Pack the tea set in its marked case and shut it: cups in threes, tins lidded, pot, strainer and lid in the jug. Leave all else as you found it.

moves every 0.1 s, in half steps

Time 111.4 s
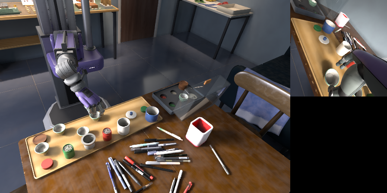C541 R458663396500600500590500457056t515512622i524583623m506584623r491531578l482532571e423617427

R500528500
R500522500t500502500i500499500m500497500
R500510500t500505500i500495500m500493500
Rt500508500i500492500m500495500
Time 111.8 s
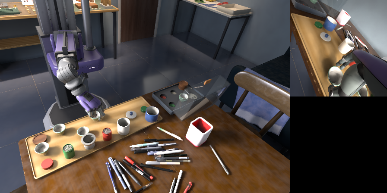C541 R458668395500600500590500457053t515514622i524581623m506581623r491531578l482532571e423621427

R498500501t500508500i500492500m500494500
Rt500497500i500501500m500498500
Rt500502499i499499499m500497499r500500498l501500499
Rt501509498i499496499m500495498r500499496l501499497
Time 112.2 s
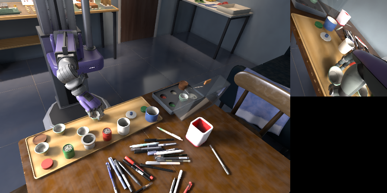C541 R458668395500600500590500457048t515515622i524578623m506577623r491531578l482532570e423621427

Rt501514498i499493500m500493498l502499496
R500492500r500499496l502499496
R501476502t501514498i500492500m500491499r500499496l502500496
R509456505i500491499m500490498r500499496l501499496
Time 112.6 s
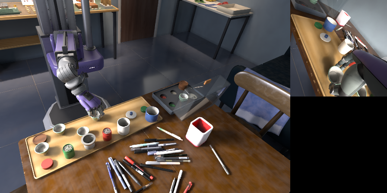C541 R458666396500600500590500457044t515517622i524577623m506576623r492530574l483531565e423619427

R526440512t501515497i499491499r500499496l501499496
R550438520r500499496l501499496
R580450532t501516497r500499496
R603466541r500499496l500500498
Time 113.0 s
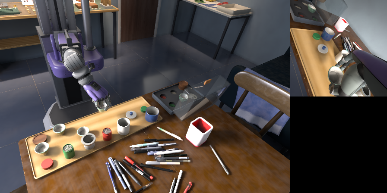C541 R469654400500600500590501457044t515517622i524576623m507575623r492529569l484530560e432610430

R613484544r500499496l500501498
R616494545
R616498545r500500496l500501499
R616498545
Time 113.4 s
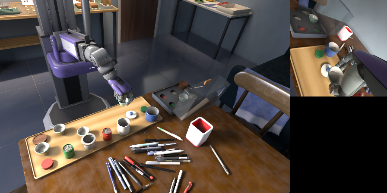C541 R494652409499600500590501457044t515517622i524576623m507575623r492528566l483531557e453608437

R614498546499502498500
R614498546
R613498544
R615500543
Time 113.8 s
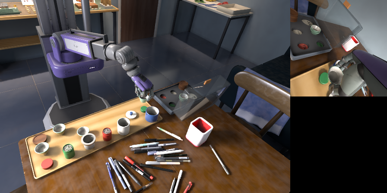C541 R516652418499600500590501456044t515517622i524576623m507575623r492528565l483531557e474607444

R615500543
R615498543
R613498544
R614498546
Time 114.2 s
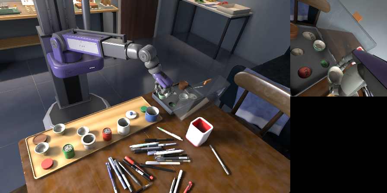C541 R545652429499600500590501456044t515517622i524576623m507575623r492528565l483531557e497607451

R613498544
R608500543
R597506539
R577514529
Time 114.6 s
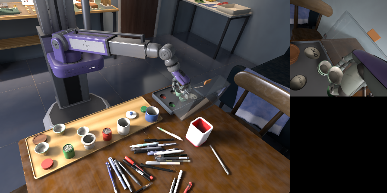C541 R568653438499600500590501456044t515517622i524576623m507575623r492528565l483531557e519607458

R547522519
R521520510
R505510502
Rt500516496m499492498r500501498l501500500
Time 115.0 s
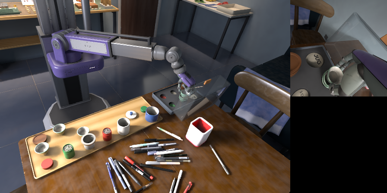C541 R575657441500600500590500456044t515517622i524576623m507575623r492528565l483531557e526610460

R497498499
hold
hold
R496502500
R496508500
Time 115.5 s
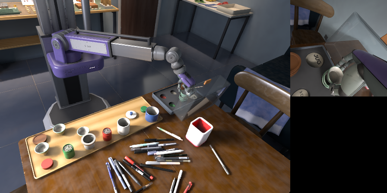C541 R575658441500600500590500456044t515517622i523576623m506575623r492529564l483531556e525611460

R496508500
R497504499
R497504499
R498508501
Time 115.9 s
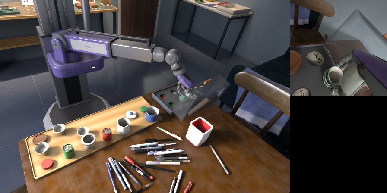C541 R575660441500600500590500456044t515517622i523576623m506575623r492529564l483531556e525613459

R498508501
R498508501
hold
hold
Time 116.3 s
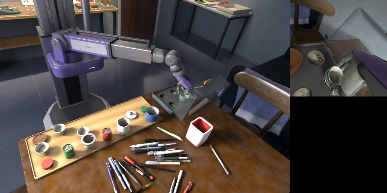C541 R575662441500600500590500456043t514517621i523576623m506575623r492529564l483531556e525614460

R498498501
hold
hold
R497498499
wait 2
Rt500510498i500495499m500495499
Rt500502500i500499500m500499500r500500499
Rt500499500i500501500m500501500r500500501
Rr499500500
Rt500499500i500501500m500501500r500500499
Rt500499500m500501500r500500499
Rt500496500i500504500m500504500
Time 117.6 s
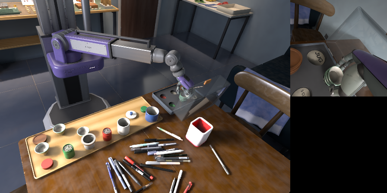C541 R575662441500600500590500456048t514514622i524578623m506577623r493529564l483531556e525614459

Rt500496500i500505500m500506500r499501504l500500502
Rr499501506l499500508
Rt501500500l500500506
R498490501r500500506l500501509
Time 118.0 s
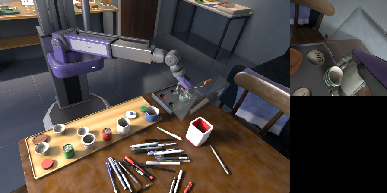C541 R575662441500600500590500456057t514511622i524583623m506582623r492530570l482531562e525614459

R497476499500502500500r500500505l500501505
R488464495500504500500i500501500m501501500r500500504l500501505
R468460485500508500500r500501503
R443464470500514500500l500501502
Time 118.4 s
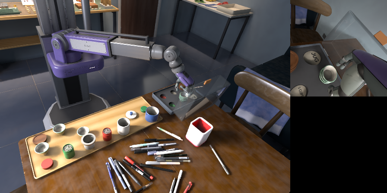C541 R570655438500600500588500452057t515512622i524583623m507583623r492530577l482532568e523609459

R418480456500520500500l500501502
R402490446500526500500r499501501l500501502
R393496441500530500500
R391498438500534500500
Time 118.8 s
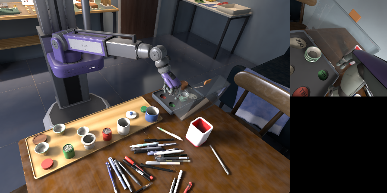C541 R550653427500600500577500436057t515512622i524583623m507583623r491531578l482533570e506607454

R391498438500536500500l500500501
R389498439501540502500
R390498440499542503500
R392498440498542501500
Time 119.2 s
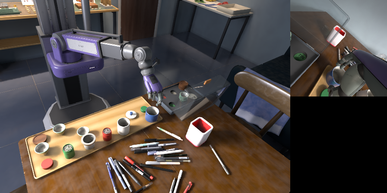C541 R526653413500600500555500416057t515512622i524583623m507583623r491531578l482532570e490608449

R391498438498544501500
R389498439499544503500
R392498440499544503500
R389498439498544501500
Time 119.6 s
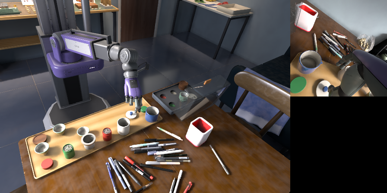C541 R503653400501600500525500403057t515512622i524583623m507583623r491531578l482532570e476608443

R392498440500542500500
R389500439501542502500
R391500438499542503500
R391498438499538503500
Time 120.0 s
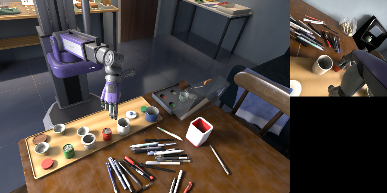C541 R483653389501600500498500400057t515512622i524583623m507583623r491531578l482532570e463608435

R391498438499536503500
R392500440499534503500
R395504440498528501500
R407510448500524500500
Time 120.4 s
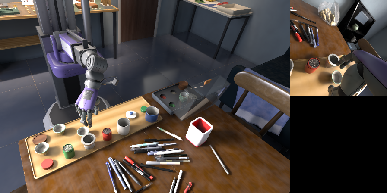C541 R458654374501600500473500404057t515512622i524583623m507583623r491531578l482532570e450608424

R432522462501518502500
R457532477499510503500
R481536489498504501500
R494530496
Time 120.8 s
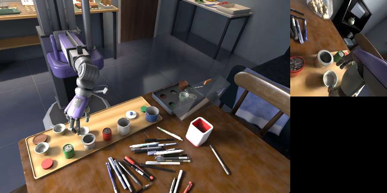C541 R450660370500600500466500406057t515512622i524583623m507583623r491531578l482532570e444613419

R498514501
R498504501
hold
hold
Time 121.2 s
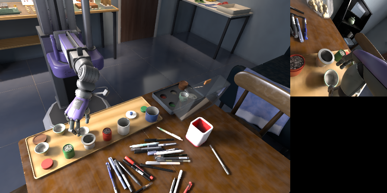C541 R450662370500600500466500406057t515512622i524583623m507583623r491531578l482532570e444615419

R500510500
R500524500
R500528500
R500524500t500501500i500499500m500498500
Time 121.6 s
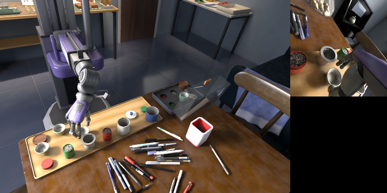C541 R450666370500600500466500406057t515512622i524583623m507583623r491531578l482532570e444619419

R499514503t500504500i500496500m500495500
R498504501t500508500i500492500
Rt500509500i500491500m500495500
Ri500496500m500495500
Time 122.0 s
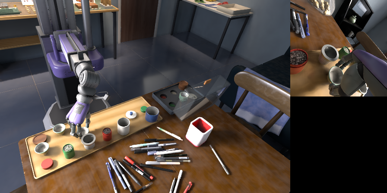C541 R450668370500600500466500406046t515517622i524578623m507578623r491531578l482532570e444620419

Rt500496500i500502500m500498500
Rt500502499i499497499m500497499r500500499l501500500
Rt501509498i499493499m499495498r501499496l501499497
R498496501t501516497i499491499m499493498l502499496
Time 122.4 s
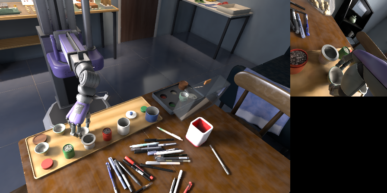C541 R450668370500600500466500406045t515516622i523576623m506576622r492531577l482532568e444620419

R498482501i500493500r500499496
R501464502t501515497i500492499m500493499r500499496l502500496
R508448507i500491499r500499496l501499496
R517442516500498500500i499491499r500499496l501499496
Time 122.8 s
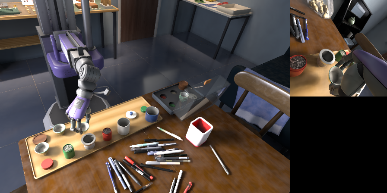C541 R452660371500600500466500406044t515517622i524576623m506576623r492530572l484531563e445615420

R542450535500496500500r500499496l501499496
R569464553500494500500r500499496
R586480565500492500500r500499496l500500497
R594492572500492500500r500499496
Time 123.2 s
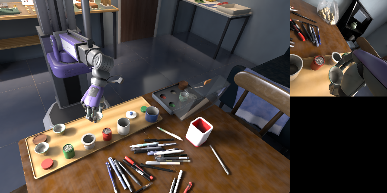C541 R464653381500600499470499405044t515517622i524576623m506576623r492529569l484530559e455609428

R595498576502490499500
R594498574502490499500r500500496l500501499
R595498576502490499500
R595500576502488499500
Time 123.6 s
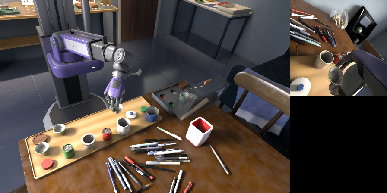C541 R485653397499600499477499403044t515517622i524576623m506576623r492528565l483531557e470608442

R597500575502486499500
R597500575501488497500
R594500574501488497500
R594498574502488499500
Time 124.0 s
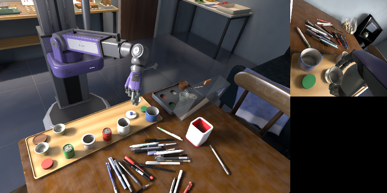C541 R509653415500600500487499401044t515517622i524576623m506576623r492528565l483531557e486608455

R596498573502486499500
R594498574502486499500
R595498576502488499500
R594498574501490497500
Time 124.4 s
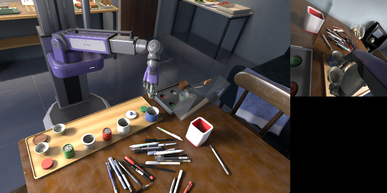C541 R530653431499600500496500400044t515517622i524576623m506576623r492528565l483531557e503608468

R594498574501488497500
R594498574502488499500
R594500574500490500500
R594504572499492498500
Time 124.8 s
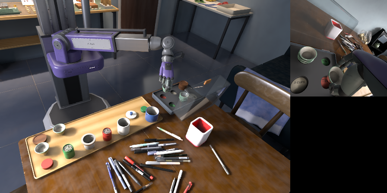C541 R548654446499600500503500400044t515517622i524576623m506576623r492528565l483531557e520608480

R580516563501492497500
R565526550502494499500
R540532531
R516530514502498499500
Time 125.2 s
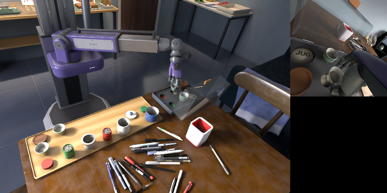C541 R563660457499600500507500400044t515517622i524576623m506576623r492528565l483531557e533612489

R503516505
hold
hold
hold
R499500498
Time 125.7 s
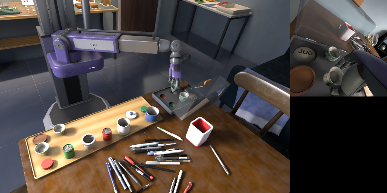C541 R563661457500600500508500400044t515517622i524576623m506576623r492528565l483531557e533614490

R500506500
R500508500
R498508501
R497506499
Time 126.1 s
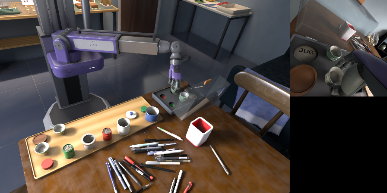C541 R564663457500600500508500400044t515517622i524576623m506576623r492528565l483531557e533616489

R497506499
R498508501
R498510501
R498508501
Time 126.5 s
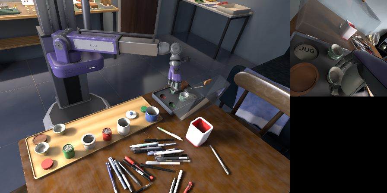C541 R564666457500600500507500400044t515517622i524576623m506576623r492528565l483531557e533618490

R497508499
R497508499
Rt500515497r500501498
R500500500
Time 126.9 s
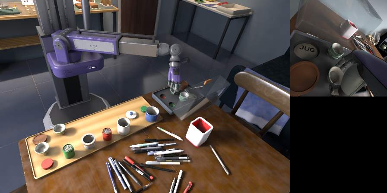C541 R564667457500600500507500400044t515517622i524576623m506576623r492529564l483531557e533619489

hold
R498500501
R497498499
hold
hold
R498498501
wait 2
Rt501507499i499496500m500497499r500500499
Rt500499500i500499500m500499500r500500499l500500499
Ri500501500m500501500r499500500l499500500
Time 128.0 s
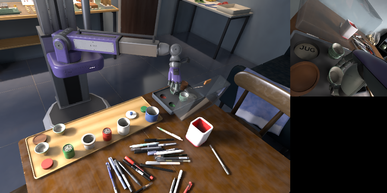C541 R564667457500600500507500400046t514516622i524577623m506577623r492529564l483531556e533619490

Rr499500500l500500501
Rt500499500i500501500m500501500r500500501l500500501
Ri500501500m500501500r501500500l501500500
Rt500496500i500504500m500504500
hold
Rt500498500m500504500r499500503l500499504
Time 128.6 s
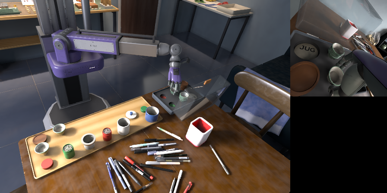C541 R564667457500600500508500400054t514512622i524581623m506581623r493529564l483531556e533619490

Rt501500500m500502500l500499507
R497488499i500501500r499501509l500500506
R497472499l500500506
R486460494t500499500i500502500m500501500r500501505l500502508
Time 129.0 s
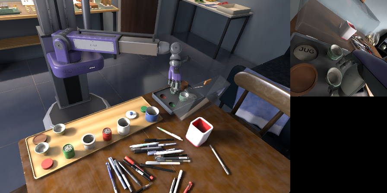C541 R563664457500600500508500400055t515512622i524582623m506582623r492530573l482530564e533617489

R466454481r500502505l500502507
R440460465500498500500r500501503l500502504
R417474450499496498500r499501502l500501502
R399486440l500500502
